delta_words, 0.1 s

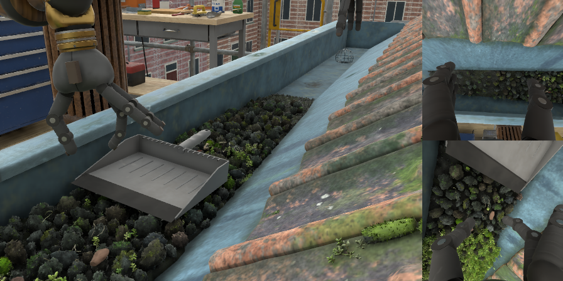R -186 252 618, 12 98 -14, 99 -11 6, 50, tips 0 -42 145, 23 103 129, 0 26 147, -23 103 129. L 398 148 1255, 0 100 0, -49 0 -87, 126, tips 0 76 145, 23 -74 147, 0 -74 147, -23 -74 147. Camera 1195, 0 38 93, 100 0 0

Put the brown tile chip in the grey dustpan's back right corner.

R right 8 down 5 near 52 tipnear 2 cw 10 close 13t500511500i500500500m500496500r500500500 L right 0 tipaway 0
